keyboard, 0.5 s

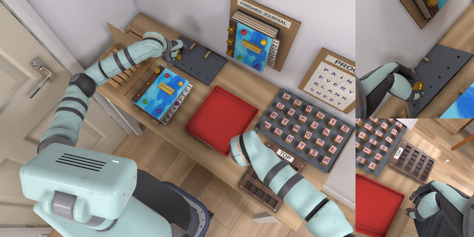R 70 861 228, -39 71 59, 39 70 -59, 19, tips 12 24 104, 20 55 105, 5 56 105. L -114 953 646, -1 100 -1, -65 -1 -76, 17, tips 12 -24 104, 20 -53 105, 5 -53 105. Base. Camera 1029, -12 92 36, 99 12 0

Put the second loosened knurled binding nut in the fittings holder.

L> d24 f44 w27 e19 x15
